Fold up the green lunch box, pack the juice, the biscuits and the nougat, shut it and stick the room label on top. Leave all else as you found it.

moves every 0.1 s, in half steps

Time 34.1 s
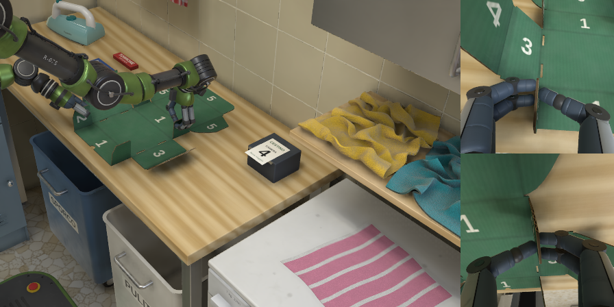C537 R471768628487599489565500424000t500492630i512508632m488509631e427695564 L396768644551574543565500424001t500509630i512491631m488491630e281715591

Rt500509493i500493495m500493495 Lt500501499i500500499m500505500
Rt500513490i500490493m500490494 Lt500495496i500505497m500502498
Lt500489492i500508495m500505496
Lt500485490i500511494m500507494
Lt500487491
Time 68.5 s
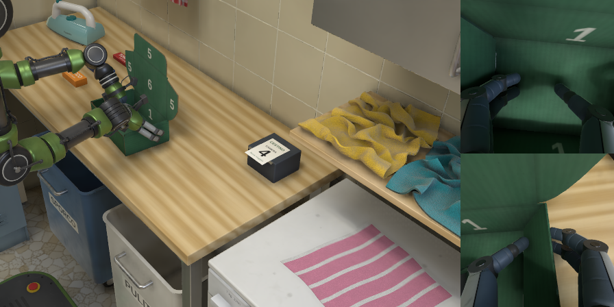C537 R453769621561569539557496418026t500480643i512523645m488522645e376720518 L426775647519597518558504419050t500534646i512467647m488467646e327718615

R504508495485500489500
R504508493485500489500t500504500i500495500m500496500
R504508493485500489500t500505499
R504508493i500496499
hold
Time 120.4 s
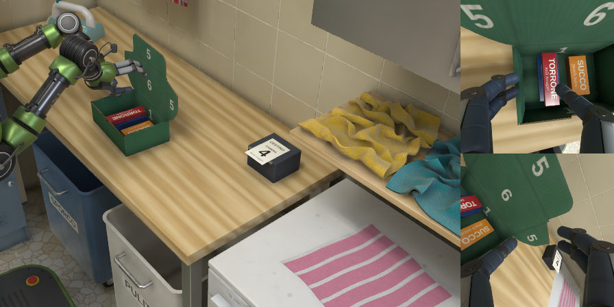C537 R441718615570544557556417496058t500462645i512537646m488538646e365721521 L417749653544588516542495409053t500535645i512466647m488466646e313721620

R477450577466488473500 L465496540514522467500
R479450577467488471500 L465504540514522467500t500502500i500498500m500498500
R480458573469488472500 L467510540515524465500
R487470569472488475500 L466516542515524465500t500502500i500498500m500497500
R520482573482492484500 L468522543515524465500i500498500m500498500
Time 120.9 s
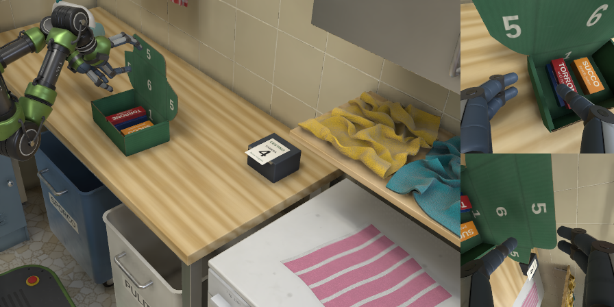C537 R438709631573543553538410520058t500462645i512537646m488538646e376720540 L411750662567573514525496403057t500537645i512464647m488464646e305721615

R549492573 L471526541514522469500
R549498552 L481520528511514478500
R528500525500500500500
hold
hold
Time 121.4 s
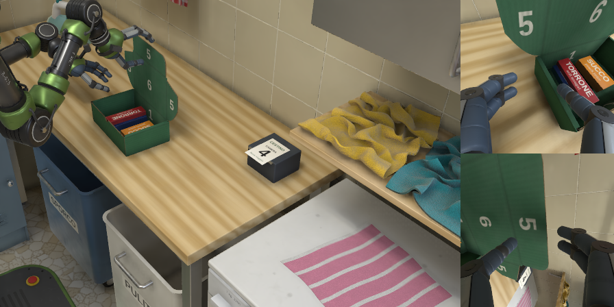C537 R446709641574542552535409524058t500462645i512537646m488538646e381717551 L408754668578561512515500401059t500538645i512463647m488463646e304721614

hold
hold
hold
R516510509 L502512501
R530520519 L502524499500502500500
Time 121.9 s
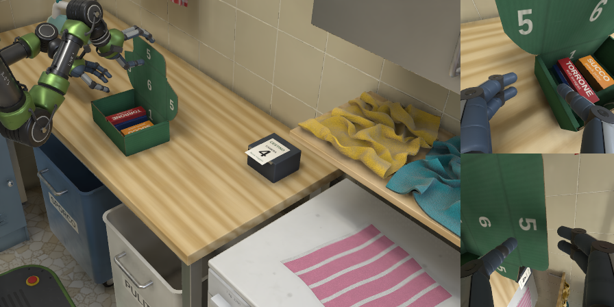C537 R447710642574542553535409524058t500462645i512537646m488538646e381717551 L408755668578561512515500401059t500538645i512463647m488463646e304721614

R530528519 L502528499
R517532512 L501524498
R504536501501500496500 L499514498
R494536494505500491500
R488526490512500481500
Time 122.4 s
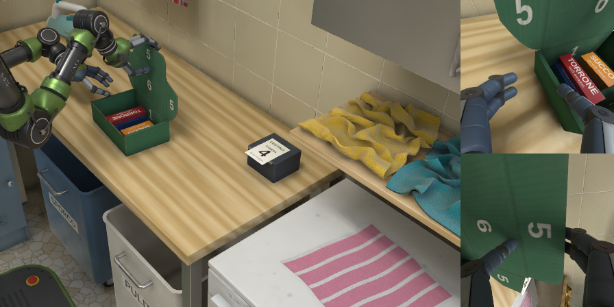C537 R450717645575540553533408523058t500462645i512537646m488538646e381717549 L408758668579561511514500401059t500538645i512463647m488463646e304721615

R485516487521500473500
R485508487525500466500
R485508487528500463500t500499501 Lt500501500
R487510488528500463500m500499501
R487514488526500462500
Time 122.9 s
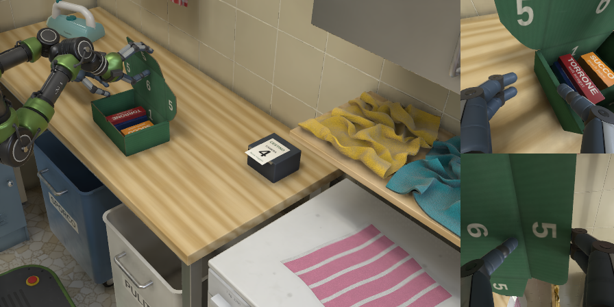C537 R447719642582507557506400504059t500462645i512539646m488539647e373720535 L408758668579561511514499401059t500539645i512463647m488463646e304721615

R485520487526500464500
R483526487522500469500
R481536486515498479500t500497501m500497500
R480546483i500496500m500496499
R482556484t500497500m500493499
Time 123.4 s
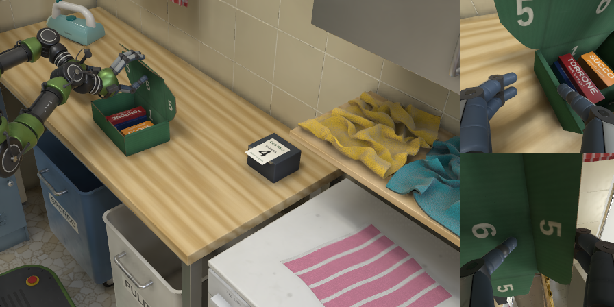C537 R442725639581486558489401492065t500461646i512543646m488543647e369721525 L408758668579561511514500401059t500539645i512463647m488463646e305721615

R485560487t500500499i500492500m500491499 Lt500501501
R492560491i500491500m500491499
R497558495m500491500
R506556502i500491500m500491500
R508550502m500491500
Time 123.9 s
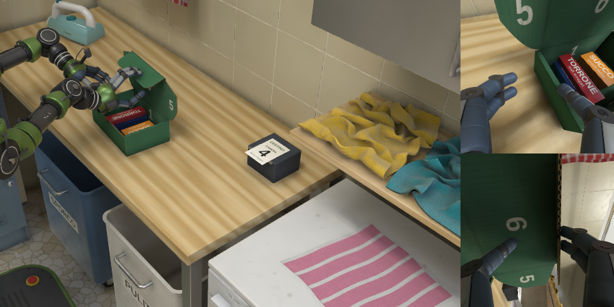C537 R441737638580486558488401492060t500461645i512539647m488539647e368721522 L408758668579561511514499401059t500539646i512463647m488463646e304721615

R494528477i500492500
R478506447501502504500 L501500498
R477498439506500514500 L499480498
R488498450513498527500 L499456498502500499500
R497500461517496534500i500498499m500497499 L493442496503500489500t500499499
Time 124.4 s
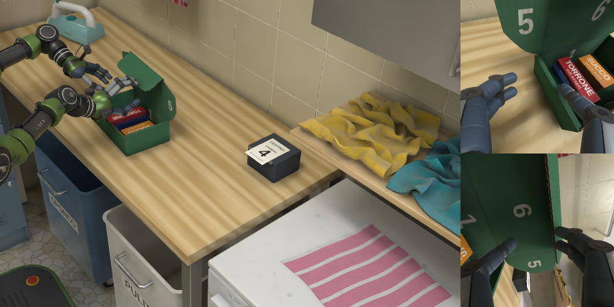C537 R438739629581492558499401487055t500461645i512533647m488534647e366720514 L408754668579560511514500401060t500540646i512463647m488463646e304721615

R502500467520496537500m500498499 L487444496504500478500
R503500470520494537500i500502499 L480448496505500470500
R503500470520494537500i500505500m500499500 L480448496505498468500
R503498470520494537500m500503500 L480450496504498466500
R502498471520496537500m500504501 L482452497505500468500
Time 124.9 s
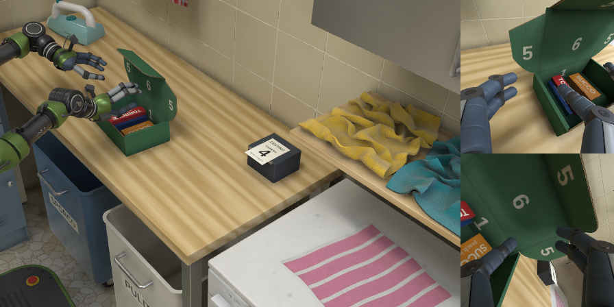C537 R439740623579506561529408472057t500461645i512536646m488534646e360719508 L405741667590541513515500401059t500539645i512463647m488463646e300721609

R505498470519496539500i500502500 L487468496504500478500
R506498473520494537500m500503500
R507496471520494537500 L499496498
R506496473520494537500m500501500
R509494471520496537500
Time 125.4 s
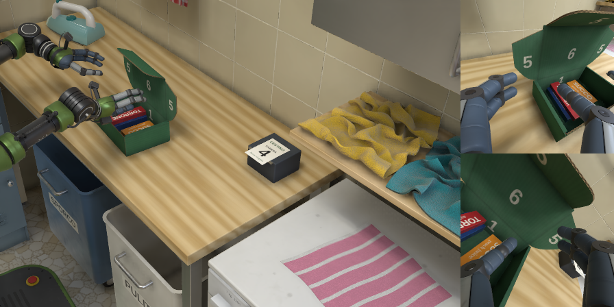C537 R440740616573519566555426461059t500461645i512537646m488538646e354718507 L404738667593534514515500401059t500539645i512463647m488463646e299720607

R509496471520496537500
R511496472520494537500
R511494472520494537500
R513494472520494537500
R514494473520496537500
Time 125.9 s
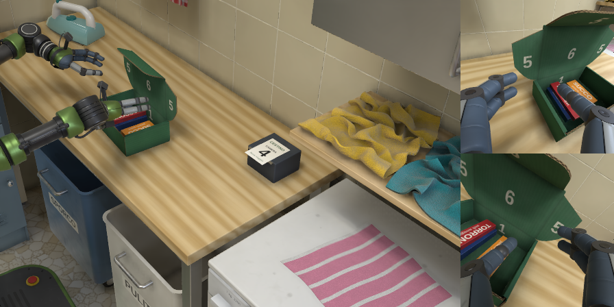C537 R442739611564528572574450455059t500461645i512537646m488538647e350718512 L404738667593534514515500401059t500539645i512463647m488463646e299720607

R517496472520496537500
R519496472520494537500
R521496473520494537500
R523496473520494537500
R523498472518496537500
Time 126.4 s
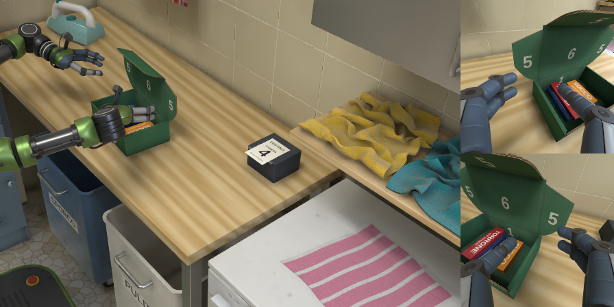C537 R447738604550533580587485453059t500461645i512537646m488538647e354719519 L404738667593534514515500401059t500539645i512463647m488463646e299720607

R523498473519496535500
R514496481511496524500
R505498489507498512500
hold
L496498499
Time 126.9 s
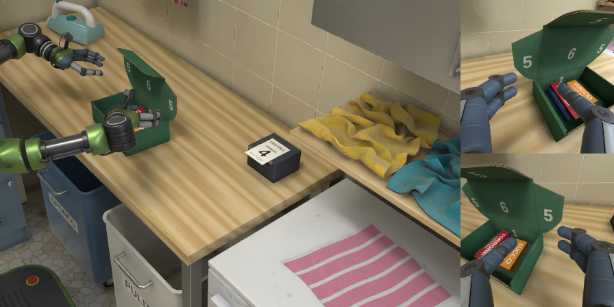C537 R450738601543534583589501454059t500461645i512537646m488538647e358720523 L404738667593534514515500401059t500539645i512463647m488463646e299720607

hold
hold
hold
R533498510 L518500529
R566498522 L541500556
R588500535 L565498568498500499500
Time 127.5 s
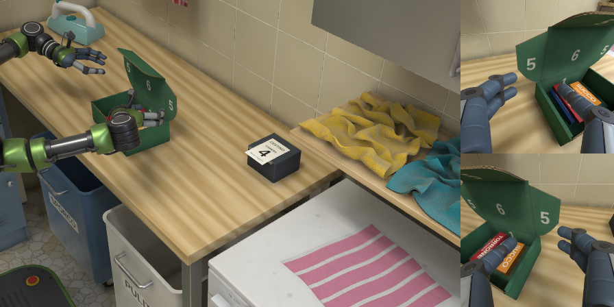C537 R455738603543534583589500454059t500461645i512537646m488538647e364721524 L406738671593534514515500401059t500539645i512463647m488463646e302721611

R587500545498500499500 L581500558
R565500555 L583498538
R536498559 L572498518
R506496556 L552496493
R489496549500502500500 L537496474502498499500
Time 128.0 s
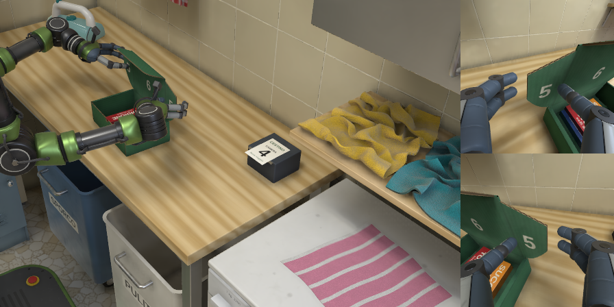C537 R468739614543535583589500454059t500461645i512537646m488538647e379720529 L423739680593534513514499401059t500539645i512463647m488463646e312720624

R477498535500514500500 L521498467500486500500
R475500522500528500500 L510498467500474500500
R477500508501538498500 L499498475500462500500
R480496498501542498500 L491498481501458498500
R483498495500544500500 L490498484500456500500
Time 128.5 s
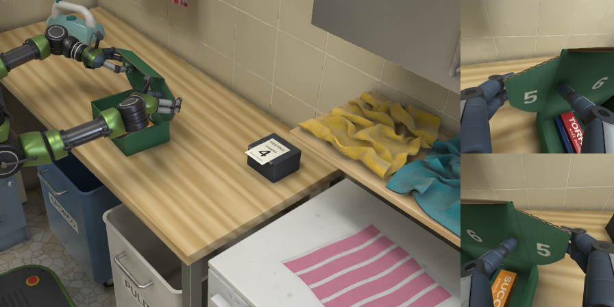C537 R464739620560535572577499436060t500461645i512537646m488539647e369721526 L426738674588534532534500406060t500539645i512463647m488461646e305721616

R480498496502544501500 L491498483500456500500
R473498498502536499500m500498500 L490498476500464500500
R465498500501526498500 L487498467501472498500t500500501m500502500
R457498504500516500500t500500501m500497500 L490498457
R451498510m500495499 L495498448
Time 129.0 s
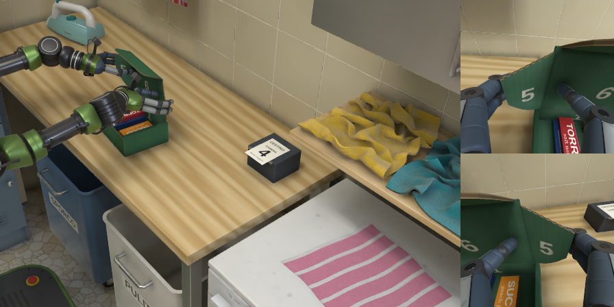C537 R459738620576535555558500419062t500461645i512538646m488543647e361720518 L424738669577534554557500418062t500539646i512462647m488458647e296720610

R448498520t500503500i500498500m500496499 L502498444m500507500
R450498527t500506499i500495500m500494500 L509498444500500500500
R455500532t500500499i500499500m500496500 L516500446m500507500
R464500531t500498500 L518500455m500507500
R491500508m500496500 L505500489m500508500
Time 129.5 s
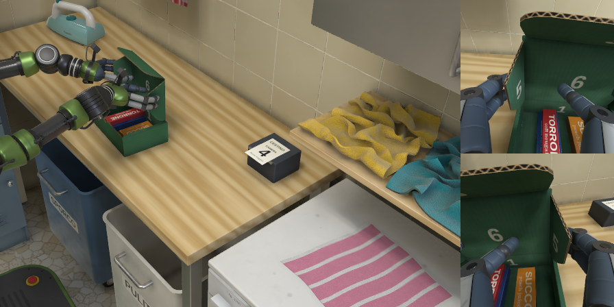C537 R449738625577534554557500418059t500463645i512539646m488540647e360720515 L426738657577534555558500419061t500539646i512461647m488461647e292720611

R522500482i500498500m500496500 L489500528i500502500
R548500466m500496500 L483500556
R555500464m500496500 L483500564m500504499
R542498458 L474500553m500502499
R520496448m500499500 L458498535m500499500
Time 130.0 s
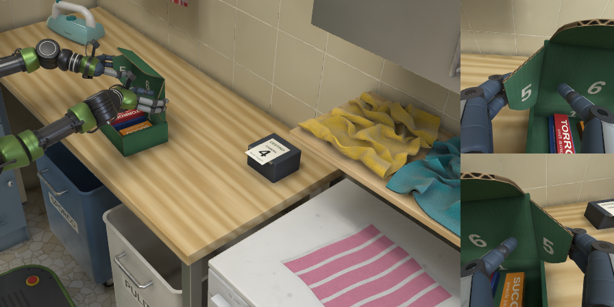C537 R456738620576535554558500418058t500462645i512538646m488536647e360720517 L424738666577534554558500418057t500539646i512462647m488467647e294720610

R478492428m500501500 L427492501m500496500
R446486417t500497500i500503500m500505500 L405484475500500500500t500503500i500497500m500493501
R446476431505496506500 L416476473492504498500m500494500
R468470455507492512500t500496500i500504500m500505500 L446472486484506497500i500497500m500495500
R490470476509490519500t500496500i500504500m500504500 L473470500480510498500t500504500i500496500m500495500
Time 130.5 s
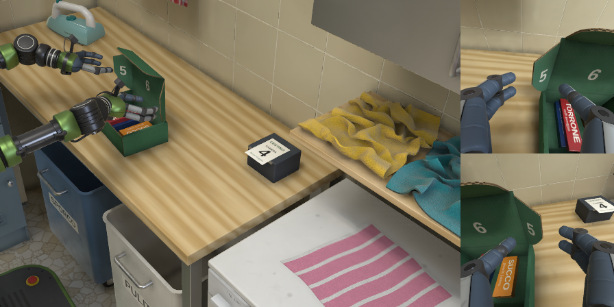C537 R449735605574536557560504420063t500459645i512540646m488540647e348717511 L407735665578536551556495417064t500541646i512460647m488460647e285717600

R502474486510490522500t500496500i500504500m500504500 L488474507477510499500i500496500m500496500
R505474489510490522500t500495500i500505500m500505500 L492474506478510497500t500505500i500495500m500495500
R503474490510490522500 L493474504476510497500i500496500m500496500
R500472492508490521500t500495500i500505500m500505500 L491472502478510497500t500505500i500495500m500495500
R500472492509490519500 L493472504478512497500i500495500m500495500
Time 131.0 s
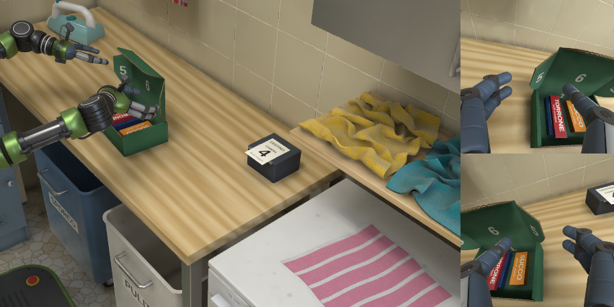C537 R450729602562543565564520426075t500453645i512546646m488546647e349718516 L405729666583543537549479415075t500547646i512454647m488454647e289718600

R504474495511490520500t500495500i500505500m500505500 L499474504478512497500t500505500i500494500m500495500
R506478500511490520500 L503478505476510497500t500505500m500495500
R508480507510488522500t500495500i500506500m500506500 L509480505476510497500t500506500i500495500m500495500
R509480511510488522500i500504500m500504500 L511480503478510497500i500495500m500495500
R508480515510490522500t500494500i500506500m500506500 L516480503478512497500t500505500i500495500m500495500
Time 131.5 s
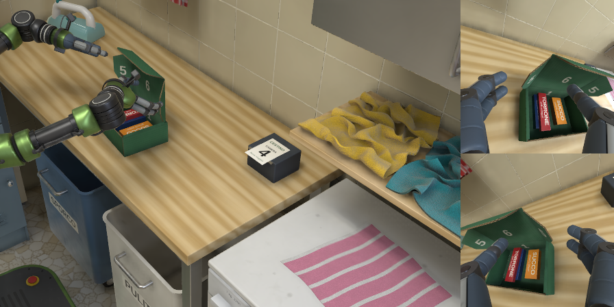C537 R451724603549547574565537434088t500447645i512552647m488552647e356720521 L406724667586546521541463417090t500554646i512447647m488447647e296720604

R507480517509490519500t500496500i500504500m500504500 L520480502478512497500t500505500i500495500m500495500
R508480521509490519500t500494500i500506500m500506500 L525480501478510497500t500505499i500495499m500495499
R509484526510490522500i500504500m500504500 L527482500478510497500t500505499i500495499m500495499
R509484532510490522500t500495500i500505500m500505500 L532482499478510497500t500505500i500495500m500495500
R509486532511490520500 L532486499478510497500t500503500i500497500
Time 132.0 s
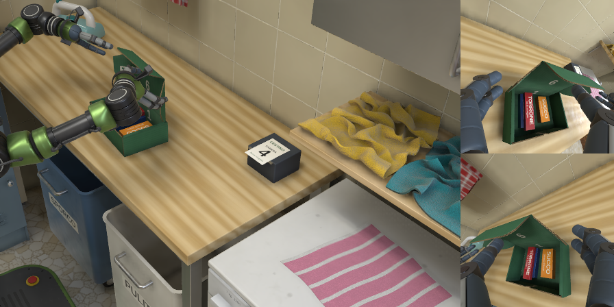C537 R453720609535548581563552442102t500440646i512559647m488559647e366721524 L412720667588547506533448422104t500561645i512440647m488440646e303721613

R506488523507492512500 L523490499484508497500
hold
Rt500499500i500501500
hold
hold
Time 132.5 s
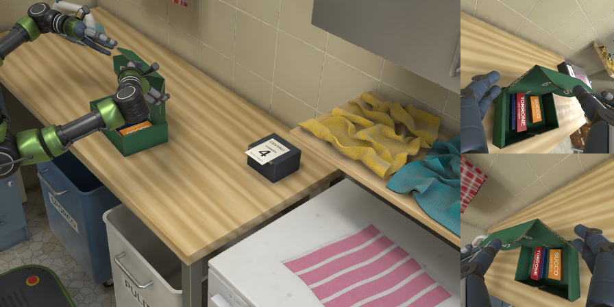C537 R454719612529547583562558446106t500437646i512561647m488561647e370721526 L415719666588547499530442424107t500563646i512439647m488438647e306721616

hold
hold
hold
R498500499
hold
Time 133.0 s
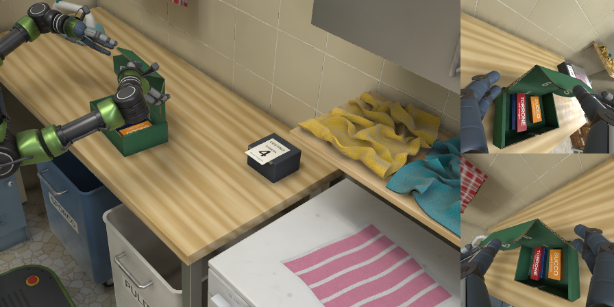C537 R454719612529547583562557446107t500437646i512561647m488561647e370721526 L415719667588547499530442424107t500563646i512439647m488438647e306721616

hold
R505512525502498501500t500498500i500502500m500502500 L524510497t500502500i500498500m500499500
R513522546t500499500i500501500m500501500 L547520496500502500500t500500499i500499500m500501500
R513526546501496496500t500501500 L550526494504504501500t500500499i500500499m500501500
R508522528496496493500t500504500i500497500m500497500 L533522495508506500500t500496500i500504500m500504500
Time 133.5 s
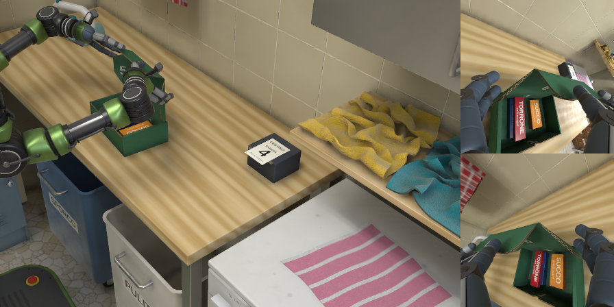C537 R456723619528546584563557447108t500437646i512563647m488562647e373721527 L422723666588547499529443423107t500563645i512438646m488439647e308721619

R502516509493494489500i500498500m500498500 L513516491511506503500t500496501m500503500
R494510500491494487500i500497500 L501510490515506505500t500495501i500504501
R490508497490494486500i500499500 L497508491517506505500
R489510497488494486500t500504500i500497500m500497500 L494508492517506505500t500494501i500504501m500504501
R487512494488494486500t500508501i500494501m500494501 L490512491517506505500t500491501i500507501m500507501
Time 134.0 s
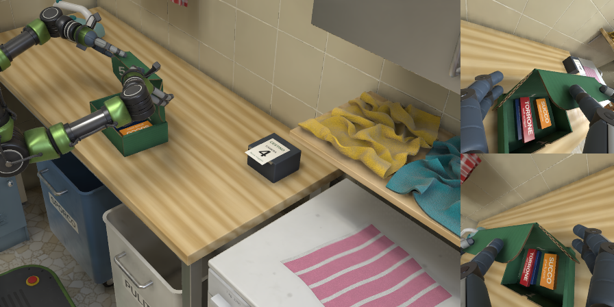C537 R455726619529550582571546446101t500441645i512559647m488559647e374721528 L423725664587550500527454416097t500557646i512443647m488442647e309721620

R485512493490496486500t500507501i500495501 L486514490515504507500t500494500i500504500m500505500
R483510495494500494500t500509501i500493501m500493501 L486510490507500504500t500493500i500505500m500505500
R485504495498506501500t500505500i500496500m500496500 L491506489499496502500t500496500
R486502498500508506500t500507500i500495500m500495500 L493502488494492500500t500493500i500506500m500505500
R488502498502510507500t500504500 L495500488494490500500t500495500i500504500
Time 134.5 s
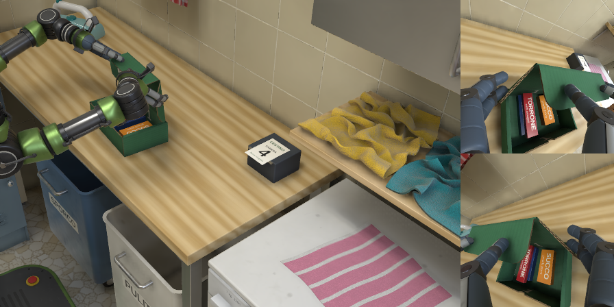C537 R452728618532552579570543443085t500449646i512551647m488552648e371721526 L421727662585552503530456415082t500549646i512451647m488449647e307721617

R487500500502510507500t500507500i500495500m500495500 L497500489491490502500t500493500i500506500m500506500
R487500500502510507500 L497500489491490502500
R487500500504510507500t500508499i500494499m500494499 L497500489492490500500t500492499i500507499m500508499
R489502501503510509500t500508499i500494499m500493499 L497500489492492498500t500492499i500507499m500508499
R489502501505506510500t500508499i500494499m500492499 L497502489490494497500t500492499i500507499m500509499
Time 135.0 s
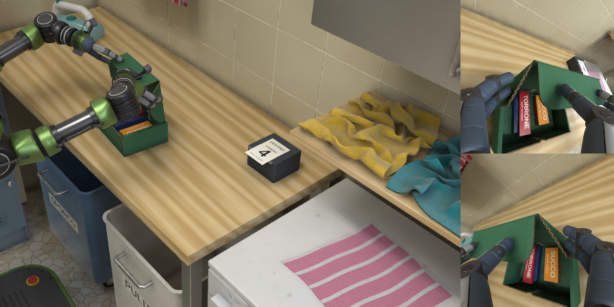C537 R450728619534553578563549439071t500457645i512544647m488546647e367721524 L421728660585552506536451421067t500541645i512459647m488455646e304721614

R489502501510504509500t500509499i500493499m500491499 L497502489489498495500t500491499i500507500m500510500
R489502501512502510500t500509499i500493499m500490499 L497502489487498494500t500491499i500507500m500511500
R489502503512502510500t500508500i500493500m500489500 L497502489488498492500t500492499i500507499m500511499
R489500503510502509500t500508500i500493500m500489500 L499502489488498492500i500506499m500510499
R485502500510500507500t500507499i500494500m500489499 L496502486490502493500
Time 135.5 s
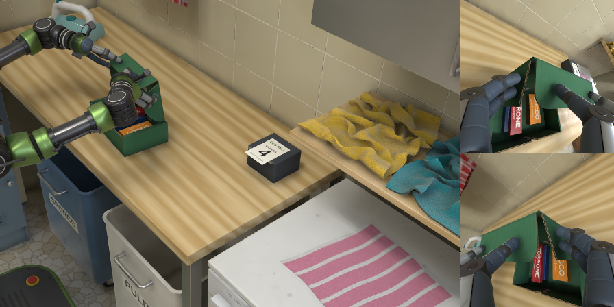C537 R448728620532549581558558443053t500466645i512535646m488539647e365721523 L421728658588548502534442426050t500532644i512468646m488462646e302721612

R477508493511492503500t500504500m500491499 L485510481493510489500t500497500m500508500
R467518484513484498500t500503500i500497500m500491499 L472520475498518487500t500497500i500502500m500508499
R461528476511476493500t500503500i500497500 L463528470504524487500i500502500
R457534470508472488500m500492499 L460534467509528490500t500498500i500502500
R459540471503470482500t500503500i500497500 L459538469515530492500m500505500
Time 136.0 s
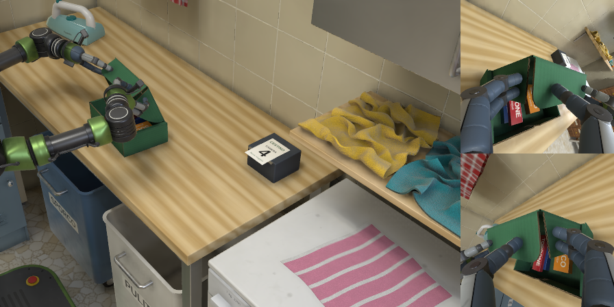C537 R440734615521541589568559457044t500470645i512530646m488534646e362721522 L414734652591541489517441421043t500529644i512470646m488468646e300721610

R460544473498470479500t500502500i500499500m500496500 L463544472520530496500t500500501i500501500m500502500
R464548474492470477500t500501500i500501500m500500501 L466548475525528499500t500501500i500501500m500499500
R470548476488474478500t500498500m500504500 L471548479526524504500i500499500m500496500
R479534485490482484500i500501500m500504500 L481534486518516503500t500502499m500497500
R490518493 L492518491t500501500m500500501
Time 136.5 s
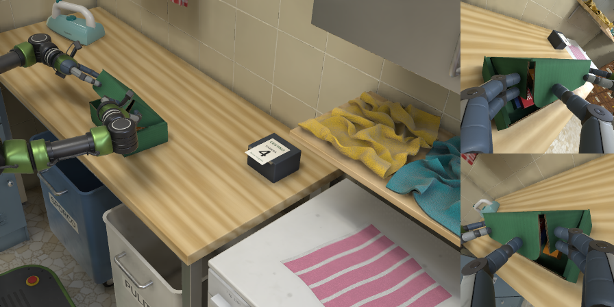C537 R433743611511543590583546468047t500469645i512533646m488535646e362721523 L407743647588543480502454411047t500531644i512467646m488466646e300721610

Rm500499500 Lm500501500
Rm500498500 L501502498
Ri500498500 Li500502500
L501498502499502502500t500502500i500501500m500499500
Ri500497500 L503480518495502509500
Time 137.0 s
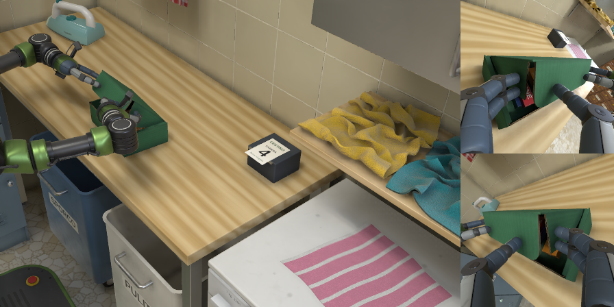C537 R433743610511543589583545468047t500469645i512533646m488534646e362721523 L407743648588544479502454411048t500532645i512466646m488467646e300721610

L508460536491502516500t500503500i500500501m500498500
L518442543487500521500i500500501m500498500
Ri500496500 L528436540485500523500t500501500i500499500
L538438532483500522500t500502500i500499500
L546444522483500522500t500502501i500498500
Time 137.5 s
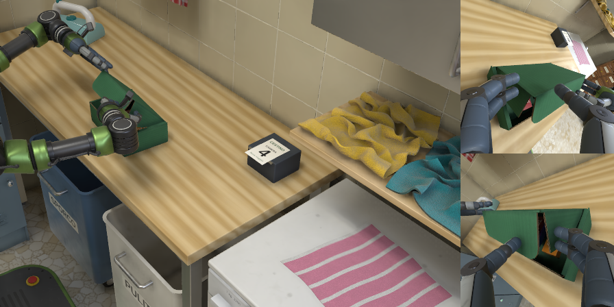C537 R433743610510544589583546468048t500468645i512533646m488533646e362721523 L413731656579555474510445417052t500534645i512466646m488465646e309721620

L549464496483500522500t500503501
R498502501t500499500i500499500m500502500 L545484470485500521500
R494514498507502498500 L524504461492500514500
R492526493514504496500t500497500i500501500m500503500 L504514468
R488534490516506494500t500493500i500505500m500504500 L489520476m500499501
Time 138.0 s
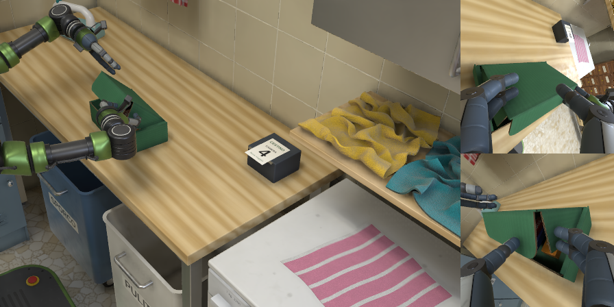C537 R433745610512540591583546469051t500466645i512533646m488535646e361721522 L420729651572562469517441421055t500537645i512465646m488465646e314720624

R488536492518506495500 L484522478
R489536495519504493500t500491500i500509500m500506500 L483522480
R491536495517504493500t500496501i500503501m500502501 L485522481
R495526496506506487500 L488518486m500501500
R496516499496508480500t500499500i500496500m500501500 L491514489
